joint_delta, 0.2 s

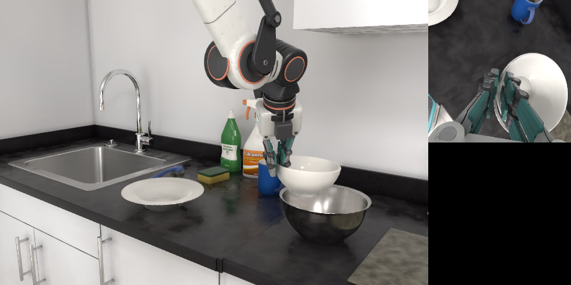R joints -29 48 143 20 71 116, 628 427 177, 13 44 -89, 99 -4 12, 12. Torso joints 327. Camera 377 -403 412, 13 97 -22, 99 -13 0

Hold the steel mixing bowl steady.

R527550484516536509488
